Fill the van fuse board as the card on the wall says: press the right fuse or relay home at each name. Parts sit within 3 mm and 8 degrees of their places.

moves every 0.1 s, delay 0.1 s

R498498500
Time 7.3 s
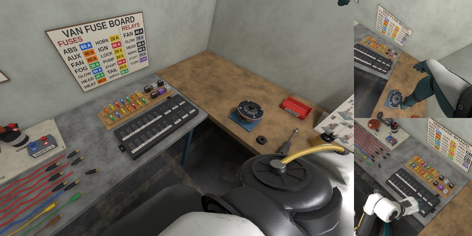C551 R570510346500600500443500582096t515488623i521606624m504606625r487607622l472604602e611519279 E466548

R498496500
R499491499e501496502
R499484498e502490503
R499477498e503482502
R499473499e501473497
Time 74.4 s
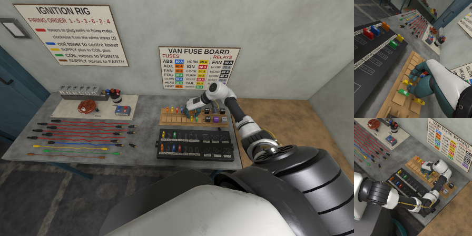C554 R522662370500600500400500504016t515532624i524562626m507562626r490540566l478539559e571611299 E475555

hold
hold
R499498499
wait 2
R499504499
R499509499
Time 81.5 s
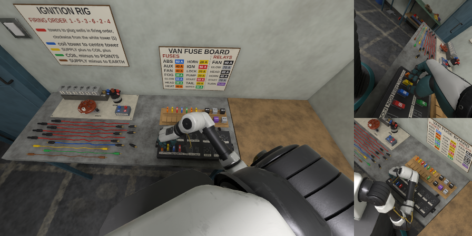C554 R490657323500600500400500505016t515531625i524562625m507563625r490541562l478539556e565625268 E475555

R506503499r500500502
R501506500r500500502l501500502
R499507500500499499500r500500502
R498508500l500500502
R500511500l500500501
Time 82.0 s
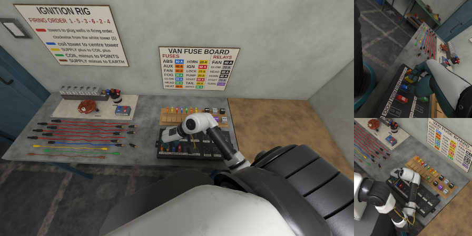C554 R492659322500600500400500504014t515532625i523560625m507561625r490541565l479539559e566625267 E475555

R500512501499500496500i500503501m500501501
R500513501499501494500
R500513501499501495500t501500500m500502501
Ri501504501
Ri501505502
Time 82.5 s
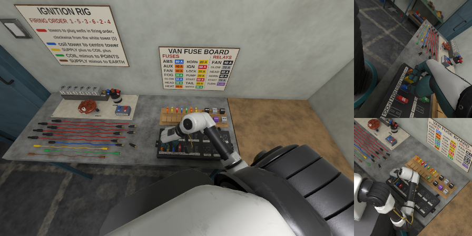C554 R492660323504600500400504505014t515531624i523559624m506560624r490541566l479539560e563626269 E475555

Rm500503502
Ri501506502
R501505501500500498500
R501491501i501507502m500504502
R507484510500500499500i501507502
R517485525i500501500m500501500
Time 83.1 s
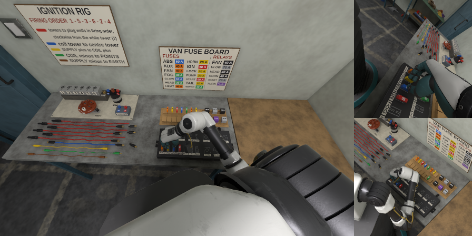C554 R493658323505600500400505504017t515532624i524565626m506563626r490541566l479539560e565625270 E475555

R528493536500499501500i500497499m500498499
R533498542i499496499
R534500543500500502500
R533501543
R533501542501499501500
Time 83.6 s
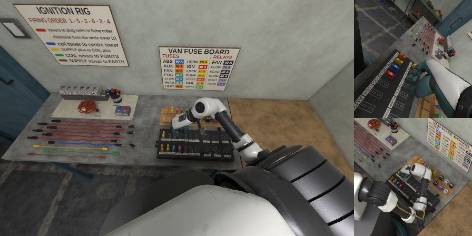C554 R508656342503600499400503504015t515532624i523562625m506562625r490541566l479539560e577615285 E475555

R533500542501499501500
R532500541
R531501539500500501500
R526503533
R520507525501499500500
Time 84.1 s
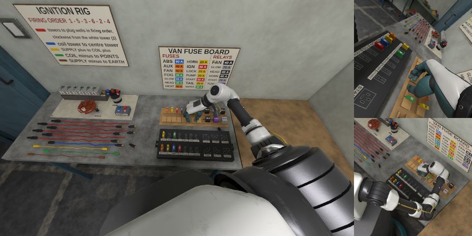C554 R525657364500600499400500503015t515532624i523562625m506562625r490541566l479539560e578609297 E475555

R512510515
R505510506
R500507500
R499502499
hold
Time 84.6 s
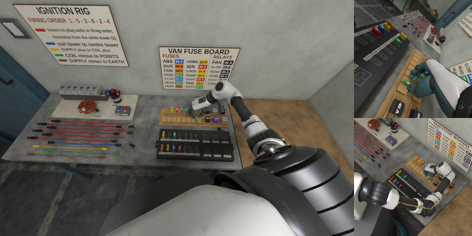C554 R529662370500600500400500502015t515532624i523562625m506562625r490541566l479539560e576608299 E475555

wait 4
R500498498
hold
hold
hold
R499504499500501500500
R499509499500502501500
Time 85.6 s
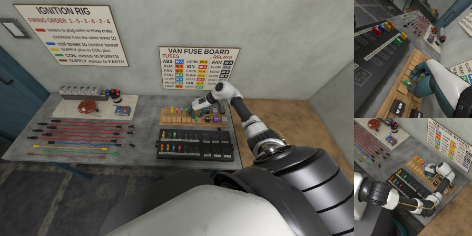C554 R530662369500600500400500502015t515532624i523562625m506562625r490541566l479539560e576609299 E475555

R499510499500502501500
R499507499500501500500
R499504499
hold
hold
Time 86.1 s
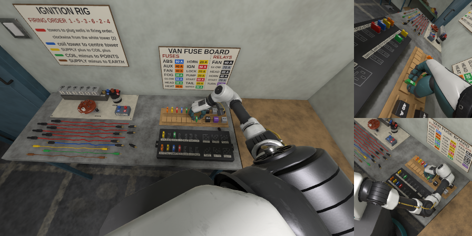C554 R530666369500600500400500504015t515532624i523562625m506562625r490541566l479539560e575610298 E475555

hold
Rt500504500i500496500m500495500
hold
Rt500504500i500495500m500495500
Rt499504500i500495500m500495500
Rt499500500i500495500m500494500
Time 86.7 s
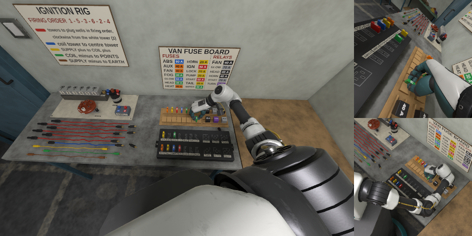C554 R529666369500600500400500504007t515535625i524557626m506557626r490541566l479539560e575610298 E475555

Rt500507498i500498499m500497498l500500499
Rt502516494i499495497m499495496r500500497l501500497
Rt503523491i498493496m499493495
R499495499t502520492m499491495r500500497l501501497
R499488499i498490497r500500497l501500498
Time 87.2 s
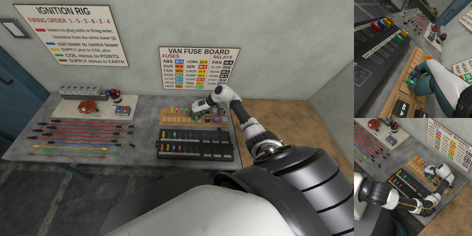C554 R530666369500600500400500504004t516538624i523557625m506556625r490541563l479539557e575610298 E475555

R498477497t502518493l500500498
R497467494r500500497l500500498
R492467485
R483476472i498490496r500501497l500501498
R476487461
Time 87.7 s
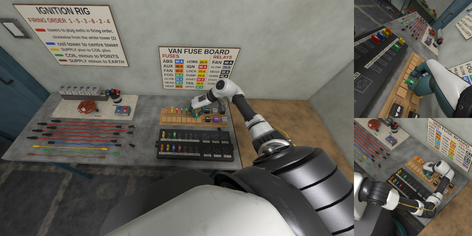C555 R526653363500600500400500504004t515537624i523556626m506556625r490541559l479540553e581607295 E475555

R473495457
R473498456499501501500r500501498l500501498
R476500460
R480504468
R486511479
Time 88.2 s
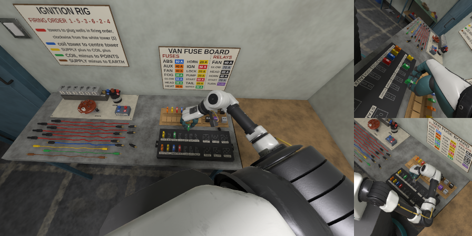C554 R514653343500600500400500505004t515537624i523556625m506556625r490542556l478541551e584611284 E475555

R492514488
R497512495
R499508499
R499503500
hold
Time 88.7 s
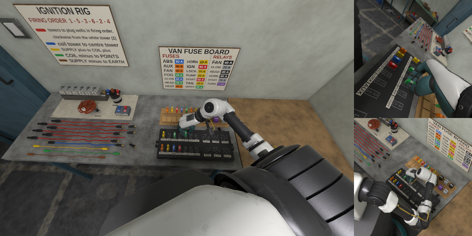C554 R512659340499600499400499505004t515537624i523556625m506556625r490542556l478541551e582614281 E475555

hold
R499500500499498500500
R499502500499497501500
R499503500499497501500
R500503500
R499504500
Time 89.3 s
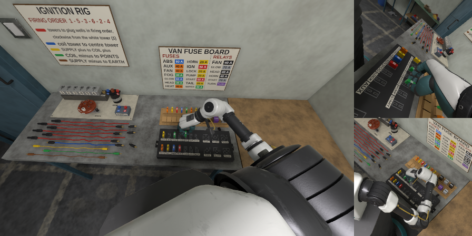C554 R512660340498600498400498502004t515537624i523556625m506556625r490542556l478541551e581615281 E475555

R499505500
R499506499
R500506500
R500505500
R500503500
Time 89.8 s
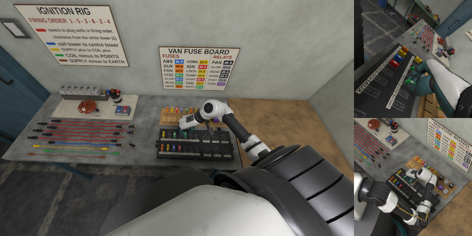C554 R512662341498600498400498501004t515537624i523556625m506556625r490542556l478541551e580616281 E475555

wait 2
R499500500t501509497i499495498m500495498
R499499500t499500500i500499500m500499500
R499499500t500498500i500502500m500502500
Rt500497500i500504500m500504500
Ri500504500
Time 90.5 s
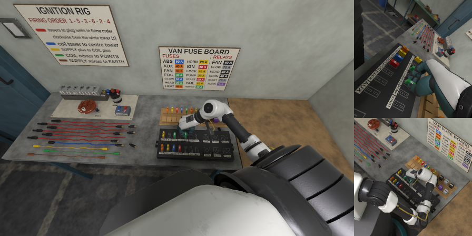C554 R512662340498600498400498501008t515535624i523558625m506557625r490542556l478541551e580616281 E475555

R499497499t500498500
R499490499501501499500t500499500i500502500m500502500r500499502l500499501
R500484499501502499500t500499500r500497503l501498505
R505485499501502499500r500499506
R510491499501502499500m500501500r500500504l500499503
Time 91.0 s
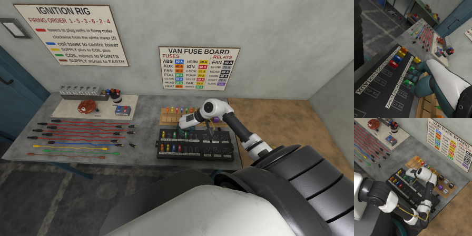C554 R512658340499600499400499503014t515533624i523562625m506561625r490540559l479540554e583613281 E475555

R510498499r500500503l500500502
R506503499r500500502l500500502
R502506499r500500502
R499507500r500500502l500500502
R498508500r500500502
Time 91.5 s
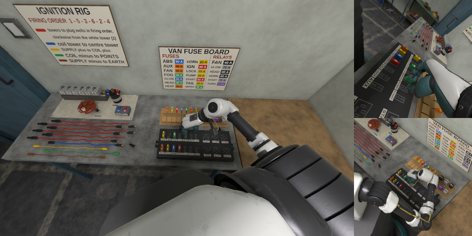C554 R516659340500600500400500505014t515532624i523561625m506561625r490540564l478539557e585612280 E475555

R500512500r500500502l501500502
R501514501i501502501
R502515501i501505502m501503502
R501512501m501504502
Ri501507502
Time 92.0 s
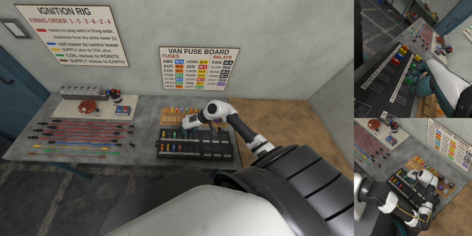C554 R515661341498600500400498504011t515532624i523557624m506559624r490540566l479539560e585613281 E475555

Ri502508503m500505503
Ri502509503m500506503
Ri502510503
R501504500m500507503
R499491500i502511504m500507504
R492484509i502511503
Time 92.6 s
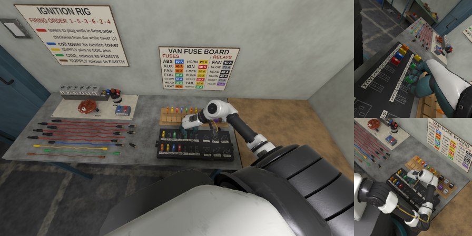C554 R516660341499600500400499505018t515532624i525565626m506564626r490540566l479539560e585612281 E475555

R482484524i500501500m500500501
R475491536i499495498m500496498
R471497541i499494498
R471500544i499496499
R471500544
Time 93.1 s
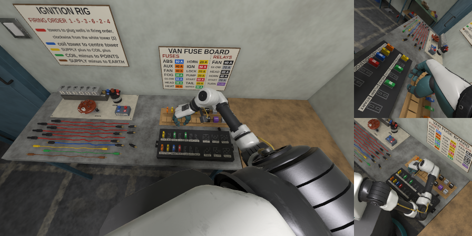C554 R504656358500600499400500505016t515532624i524563625m506562626r490540566l479539560e566617294 E475555

R472500544
R472500544
R473500542
R475500540
R479503533
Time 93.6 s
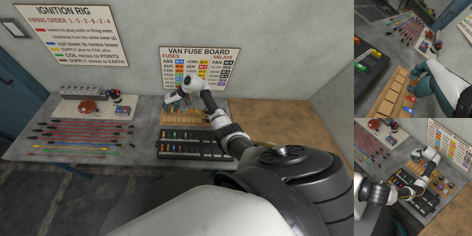C555 R490657380500600499400500504015t515532624i524562625m506562626r490540566l479539560e544609312 E475555

R484507524
R490510513
R496509505
R499506500
hold
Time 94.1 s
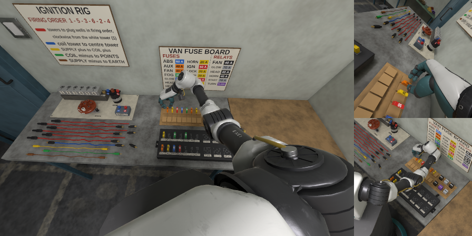C555 R486662387500600499400500505015t515532624i524562625m506562626r490540566l479539560e537603318 E475555

R500500498
hold
hold
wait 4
R500503498
R500508498
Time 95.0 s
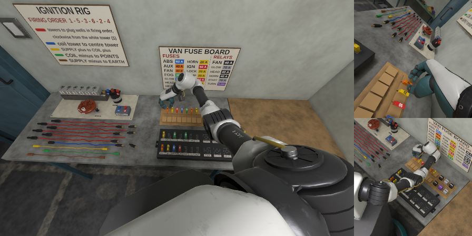C555 R486663387500600500400500505015t515532624i524562625m506562626r490540566l479539560e537603318 E475555

R499509498
R499506499501499500500
R499503498
R500500498
hold
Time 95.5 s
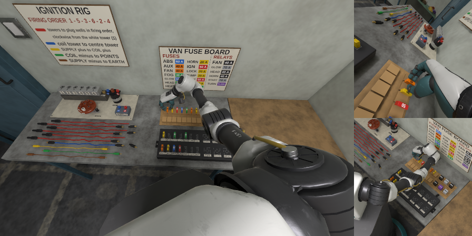C555 R486667387500600500400500504015t515532624i524562625m506562626r490540566l479539560e536603318 E475555

hold
hold
hold
hold
hold
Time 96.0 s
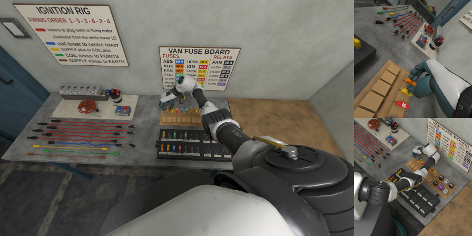C555 R486667387500600500400500504015t515532624i524562625m506562626r490540566l479539560e536603318 E475555

Rt500504500i500495500m500494499
hold
Rt500504500i500495500m500495500
Rt500504500i500495500m500496500
Rt500501500i500499500m500500499
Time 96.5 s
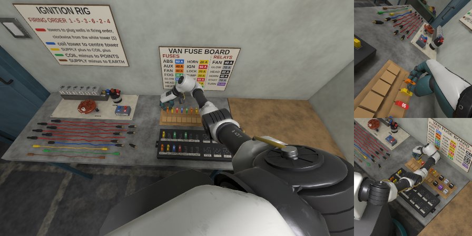C555 R486666387500600500400500504007t515535625i524557626m506557626r490540566l479539560e536603318 E475555

Rt501508497i499497498m500497498r500500499l500500499
Rt502515494i498494497m499494497r500500497l500500497
Rt502519492i498491496m499491496
R500494498r500500497l501500497
R500487498t502517494i498490497m500491496r500500497
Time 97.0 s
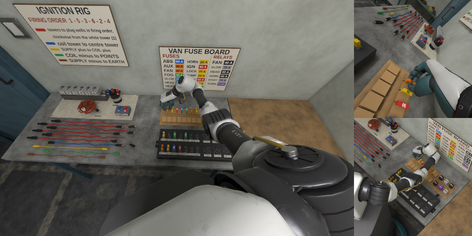C555 R486666387500600500400500504004t515538623i524557625m506557625r490540563l479539556e537603318 E475555

R500477496l501501498
R500466493r500500497l500500498
R501466482
R502476465r500501497l500500498
R503489452
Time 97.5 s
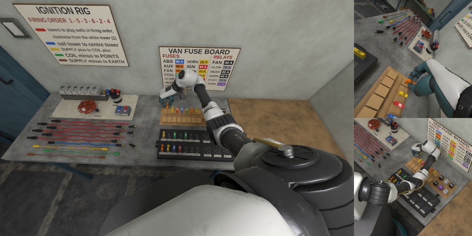C555 R487653380500600501400500504004t515537624i523556625m506556625r491540559l479539553e543610311 E475555

R504495447499501500500
R504498446r499501499l500501499
R504498447
R504499449
R503500452r500501499l500501499
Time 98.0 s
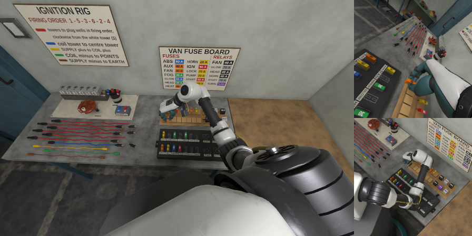C554 R489652354500600501400500505004t515537624i523556626m506556625r490542557l479541552e555621293 E475555

R503504461
R502511474
R501514486
R499513494
R499508498
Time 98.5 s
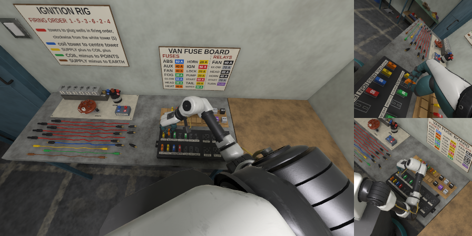C554 R490657341500600500400500505004t515537624i523556626m506556625r490542556l478542551e559624282 E475555

hold
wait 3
R499499500
R498499501
hold
hold
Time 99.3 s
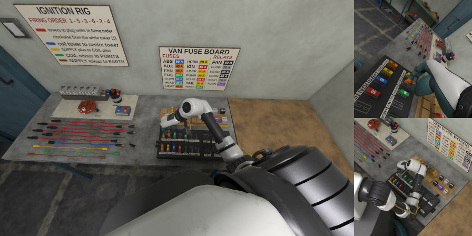C554 R490659342500600500400500505004t515537624i523556626m506556625r490542556l478542551e558624282 E475555

hold
R500501499500500502500
R500502499500499503500
R501503499
R500503499
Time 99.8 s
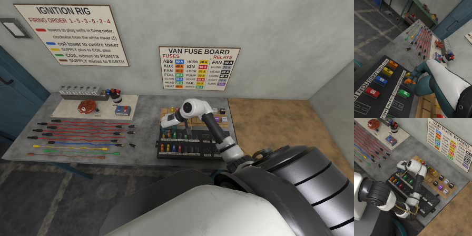C554 R490660341497600500400497504004t515537624i523556626m506556625r490542556l478542551e559624282 E475555

R499505499
R499506499
R499505499
R500505499
R500504500
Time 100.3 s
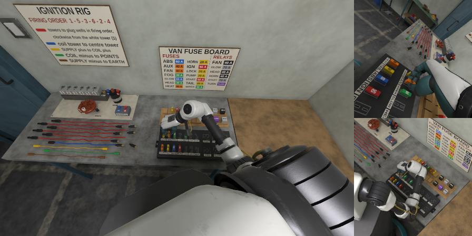C554 R490662342497600500400497504004t515537624i523556625m506556625r490542556l478542551e559624281 E475555

hold
hold
R499501499499500500500t501513495i499493497m499493497
R499499499t500504499i500498499m500498499
Rt500499500i500501500m500501500
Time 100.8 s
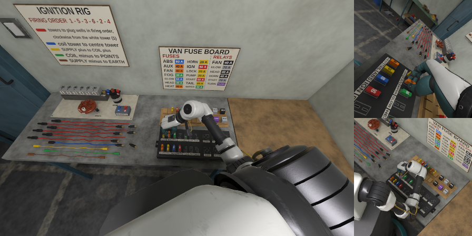C554 R490662342497600499400497504004t515537624i523556625m506556625r490542556l478542551e559624281 E475555

Rt500497500i500503500m500503500
R499499499t500497500i499504500m500504500
R499497499
R499490499501500499500i500503500r500499502l500499501
R500484500501501498500m500501500l500499502
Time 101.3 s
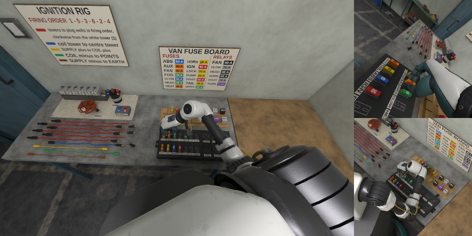C554 R490661341497600500400497504013t515533624i523561625m506561625r490542557l478541551e559624281 E475555

R505485499t500499500m500501500r500499506l501498505
R510491499500500498500r500499505
R510498498r500500503
R505503499r500500502l500500502
R502506499r500500502
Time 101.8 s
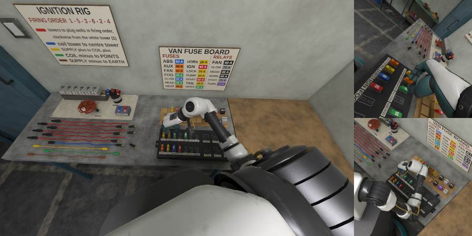C554 R493658341500600500400500504014t515532624i523562625m506562625r490541563l479539557e562623282 E475555

R500507499l500500502
R499508499r500500502l500500502
R500511500m500501501r500500502
R500513500500501496500i501502501
R499512501500501493500
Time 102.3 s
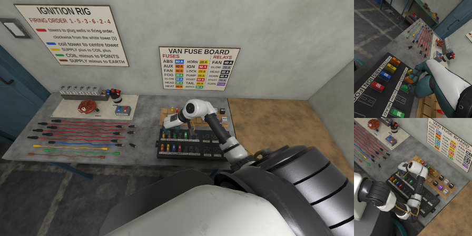C554 R493660342500600500400500505012t515533624i523560625m506560624r490541566l478539559e562623282 E475555

R500512500t500499501m500503502
R501512500499500497500t500499501i501504502
hold
Ri501505502m500504502
Ri501506502m500505502
R501505500i501507502
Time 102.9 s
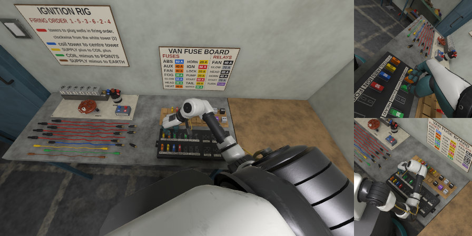C554 R493660342503600500400503505012t515532624i523559625m506560625r490541566l478539559e560624283 E475555

R499492501
R498485511i501507502m500505502
R497485529500499501500i500502500m500501500
R499492544i500497499m500498499
R500498551500500501500m500497499
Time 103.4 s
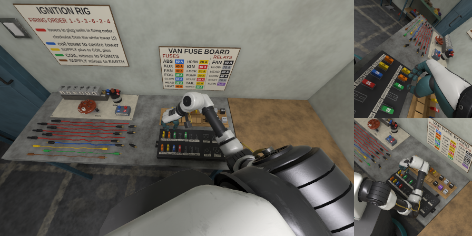C554 R493656352504600499400504504018t515531625i524565626m506564626r490541566l478539559e557621291 E475555

R500500552501500501500i500497499
R499501552501500502500
R499500550
R500500547501500501500
R500503539501500501500
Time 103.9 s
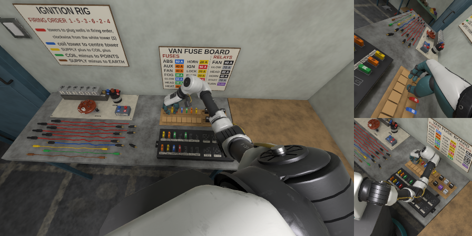C555 R493657378501600499400501504016t515531625i524562625m506562626r490541566l478539559e547611310 E475555

R500508528501500501500
R500510517
R500510506
R500506500
R500502498
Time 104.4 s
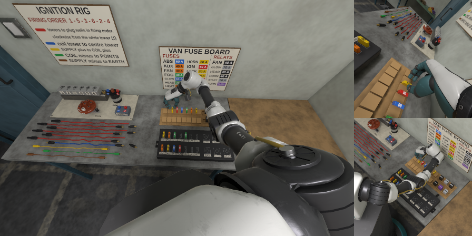C555 R493662387500600500400500504016t515531625i524562625m506562626r490541566l478539559e542605317 E475555

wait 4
R500498498
hold
hold
hold
R500504499
R500508499
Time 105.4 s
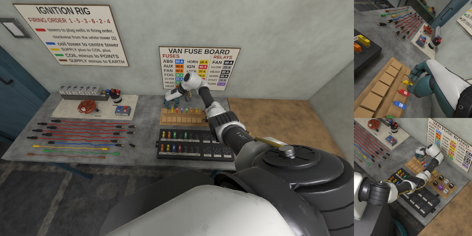C555 R493662387500600500400500504016t515531625i524562625m506562626r490541566l478539559e542605317 E475555

R499509498
R499507498
hold
hold
hold
